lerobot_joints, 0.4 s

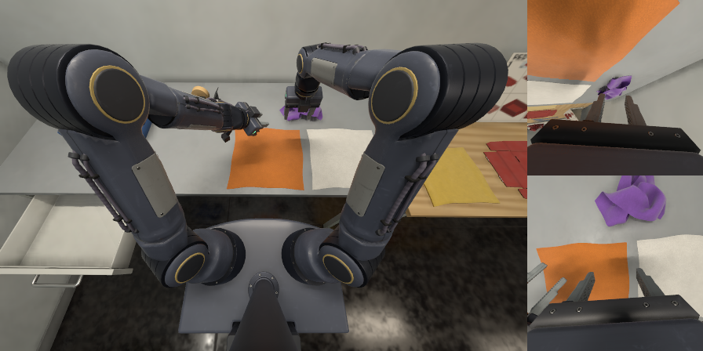R joints -37 34 -30 87 -6 57 14, 533 -128 1002, 17 0 -98, 0 -100 0, 76. L joints -34 33 -23 112 -76 -18 31, 537 4 976, 58 -53 -62, 79 55 27, 36. Torso joints 494. Base. Head 0 63. Camera 36 0 1487, 45 0 -89, 0 -100 0
{"right_j1.pos": -36.8, "right_j2.pos": 34.2, "right_j3.pos": -29.7, "right_j4.pos": 86.7, "right_j5.pos": -6.5, "right_j6.pos": 56.9, "right_j7.pos": 13.7, "right_grip.pos": 69, "left_j1.pos": -33.6, "left_j2.pos": 32.9, "left_j3.pos": -22.5, "left_j4.pos": 112.3, "left_j5.pos": -76.0, "left_j6.pos": -17.5, "left_j7.pos": 30.9, "left_grip.pos": 33, "t1.pos": 494.0, "forward.pos": 0.0, "left.pos": 0.0, "turn_left.pos": 0.0, "pan.pos": -0.1, "tilt.pos": 63.0}

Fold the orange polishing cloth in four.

{"right_j1.pos": -36.8, "right_j2.pos": 34.2, "right_j3.pos": -29.7, "right_j4.pos": 86.8, "right_j5.pos": -6.5, "right_j6.pos": 56.8, "right_j7.pos": 13.7, "right_grip.pos": 69, "left_j1.pos": -21.8, "left_j2.pos": 36.5, "left_j3.pos": -0.6, "left_j4.pos": 107.5, "left_j5.pos": -67.6, "left_j6.pos": 10.4, "left_j7.pos": 9.2, "left_grip.pos": 33, "t1.pos": 494.2, "forward.pos": 0.0, "left.pos": -0.1, "turn_left.pos": 0.0, "pan.pos": -0.1, "tilt.pos": 63.0}
